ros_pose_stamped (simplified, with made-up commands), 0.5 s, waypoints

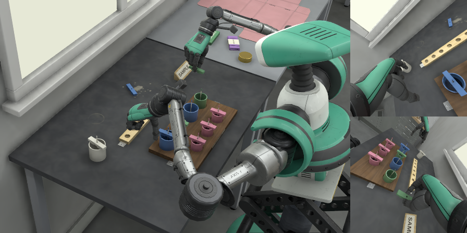R 521 -216 113, 1 4 -100, 15 99 4, 5, tips 15 31 124, 16 58 125, 7 44 66, -10 41 59, -22 41 53. L 503 235 138, 0 0 -100, -100 1 0, 58, tips 15 3 124, 15 -97 125, 7 -44 74, -10 -40 66, -22 -39 59. Base. Camera -67 1250 1191, 31 -70 -65, -89 -46 7
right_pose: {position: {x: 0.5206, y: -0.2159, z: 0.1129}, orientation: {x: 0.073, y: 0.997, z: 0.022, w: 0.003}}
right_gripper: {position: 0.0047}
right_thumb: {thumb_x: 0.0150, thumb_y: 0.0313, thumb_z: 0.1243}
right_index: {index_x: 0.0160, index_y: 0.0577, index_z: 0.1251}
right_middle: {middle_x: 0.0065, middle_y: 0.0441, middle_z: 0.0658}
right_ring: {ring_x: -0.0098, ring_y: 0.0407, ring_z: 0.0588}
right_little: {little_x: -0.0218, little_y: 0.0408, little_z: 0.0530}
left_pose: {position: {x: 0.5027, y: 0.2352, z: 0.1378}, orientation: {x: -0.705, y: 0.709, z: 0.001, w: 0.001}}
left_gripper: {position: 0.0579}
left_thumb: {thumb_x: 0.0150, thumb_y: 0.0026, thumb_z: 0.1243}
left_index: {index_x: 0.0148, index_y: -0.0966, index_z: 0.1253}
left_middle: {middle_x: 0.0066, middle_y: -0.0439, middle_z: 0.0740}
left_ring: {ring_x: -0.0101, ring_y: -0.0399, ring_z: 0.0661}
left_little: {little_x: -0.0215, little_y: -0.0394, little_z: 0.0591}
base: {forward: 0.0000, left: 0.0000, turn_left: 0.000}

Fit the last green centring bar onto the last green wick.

right_pose: {position: {x: 0.4558, y: -0.1301, z: 0.1249}, orientation: {x: 0.005, y: 1.000, z: 0.027, w: 0.000}}
right_gripper: {position: 0.0000}
right_thumb: {thumb_x: 0.0159, thumb_y: 0.0376, thumb_z: 0.1230}
right_index: {index_x: 0.0167, index_y: 0.0525, index_z: 0.1233}
right_middle: {middle_x: 0.0064, middle_y: 0.0440, middle_z: 0.0654}
right_ring: {ring_x: -0.0099, ring_y: 0.0426, ring_z: 0.0579}
right_little: {little_x: -0.0214, little_y: 0.0407, little_z: 0.0534}
left_pose: {position: {x: 0.5021, y: 0.2341, z: 0.1370}, orientation: {x: -0.703, y: 0.712, z: -0.006, w: 0.002}}
left_gripper: {position: 0.0578}
left_thumb: {thumb_x: 0.0151, thumb_y: 0.0026, thumb_z: 0.1243}
left_index: {index_x: 0.0149, index_y: -0.0959, index_z: 0.1252}
left_middle: {middle_x: 0.0066, middle_y: -0.0441, middle_z: 0.0728}
left_ring: {ring_x: -0.0102, ring_y: -0.0402, ring_z: 0.0656}
left_little: {little_x: -0.0211, little_y: -0.0390, little_z: 0.0589}
base: {forward: 0.0004, left: -0.0003, turn_left: 0.000}
